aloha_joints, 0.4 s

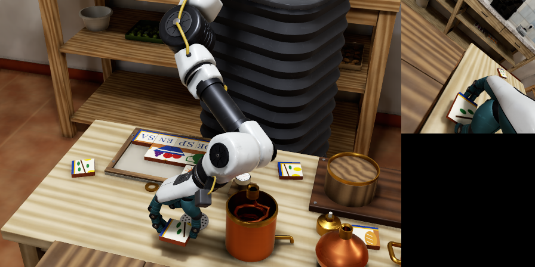R joints -4 48 65 29 -99 144, 175 -651 821, 0 0 -100, -94 -33 0, 51, tips 15 12 125, 23 78 126, 6 78 126, -10 41 57, -22 42 51. Torso joints 449. Base. Camera 716 -1242 1579, -52 65 -56, 78 63 0
[-0.070, 0.838, 1.136, 0.514, -1.734, 2.510, 0.53, 0.015, 0.012, 0.125, 0.023, 0.078, 0.126, 0.006, 0.078, 0.126, -0.010, 0.041, 0.057, -0.022, 0.042, 0.051, 0.449, 0.000, 0.000, 0.000]

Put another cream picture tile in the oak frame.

[-0.071, 0.838, 1.138, 0.516, -1.735, 2.511, 0.37, 0.016, 0.024, 0.124, 0.023, 0.072, 0.125, 0.006, 0.071, 0.124, -0.010, 0.043, 0.056, -0.021, 0.042, 0.052, 0.449, -0.016, -0.010, -0.161]
